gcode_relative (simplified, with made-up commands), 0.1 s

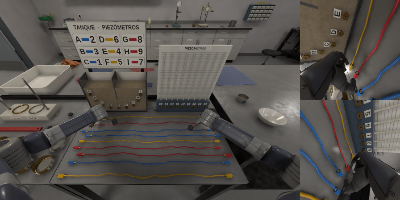R 553 -373 34, -4 -62 -79, 99 7 -11, 34, tips 16 12 114, 16 79 111, 6 43 74, -10 40 66, -21 39 60. L 584 362 28, -9 61 -79, -99 0 11, 31, tips 16 -14 111, 16 -76 108, 6 -43 74, -10 -40 66, -21 -39 60. Base. Head 0 41. Camera 118 0 622, 75 0 -66, 0 -100 0

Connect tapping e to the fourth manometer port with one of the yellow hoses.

T1 G91 G1 X4.2 Y-0.3 Z0.5 A0.0 B-0.4 C0.8 S20.9
T1 M100 (thumb) 0.2 4.7 -0.5
T1 M100 (index) 0.4 -3.7 0.3
T2 G91 G1 X1.7 Y0.1 Z0.9 A0.0 B-0.1 C0.2 S16.0
T2 M100 (thumb) 0.2 -3.6 -0.5
T2 M100 (index) 0.2 4.3 0.0
